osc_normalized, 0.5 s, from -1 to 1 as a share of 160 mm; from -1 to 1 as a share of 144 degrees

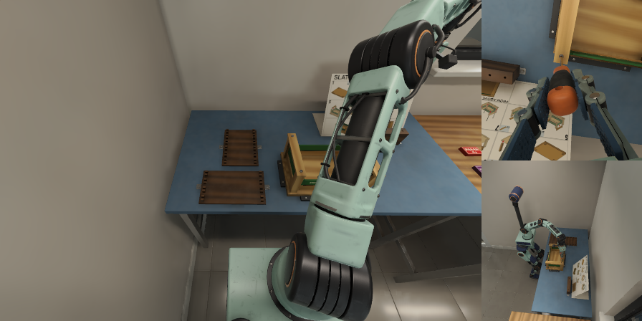R 539 -360 314, 0 0 -100, -42 91 0, 31. Base. Head 0 53. Camera -6 136 688, 61 0 -79, 0 -100 0

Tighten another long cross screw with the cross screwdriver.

[-0.001, -0.001, 0.006, 0.000, 0.001, -0.081, 0.69, 0.000, 0.000, 0.000, 0.000, 0.000]
